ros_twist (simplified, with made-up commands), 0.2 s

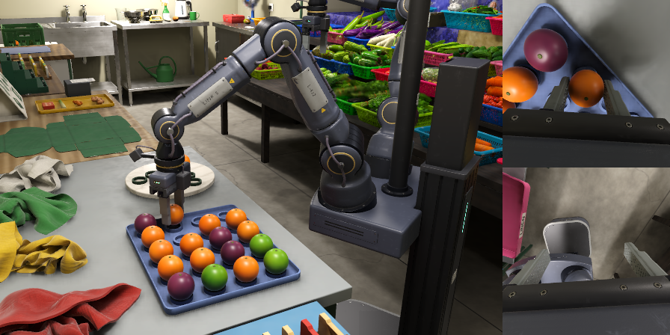R 385 -225 330, 0 0 -100, 0 -100 0, 110. L 328 553 41, 0 0 -100, 21 -98 0, 48. Base. Camera -442 1309 586, 54 -76 -37, -81 -58 0

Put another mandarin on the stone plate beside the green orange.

right_twist: {linear: {x: 0.000, y: 0.000, z: 0.000}, angular: {x: 0.00, y: 0.00, z: 0.00}}
right_gripper: {position: 0.110}
left_twist: {linear: {x: 0.049, y: -0.069, z: 0.112}, angular: {x: 0.00, y: 0.01, z: -0.04}}
left_gripper: {position: 0.045}
cmd_vel: {linear: {x: 0.000, y: 0.000}, angular: {z: 0.00}}
